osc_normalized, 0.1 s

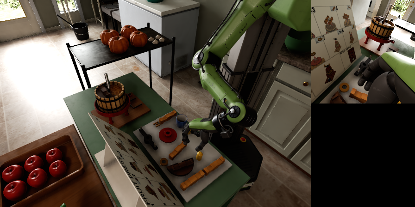R 321 -479 178, 16 -22 -96, -79 -61 1, 33, tips 15 23 124, 23 71 125, 6 71 126, -10 40 66. Base. Camera 696 -680 771, -72 12 -68, 18 98 -2

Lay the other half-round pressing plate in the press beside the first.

[-0.001, -0.002, -0.047, -0.001, 0.000, -0.071, 0.30, 0.000, 0.000, 0.000, 0.000, 0.000, 0.000, 0.000, 0.000, 0.000, 0.000, 0.000, 0.000, 0.000, 0.000, 0.000]
